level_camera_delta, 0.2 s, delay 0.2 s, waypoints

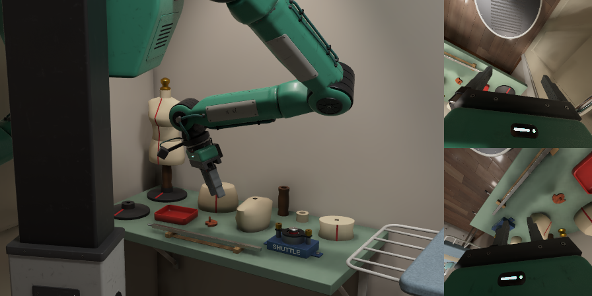R -11 528 1602, 36 93 -6, -34 19 92, 40. L -339 461 1568, 0 100 0, -99 0 17, 110. Base. Camera 659, 0 25 97, 100 -1 0

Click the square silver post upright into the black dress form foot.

R502528479506534492500 L500500499 B500500500
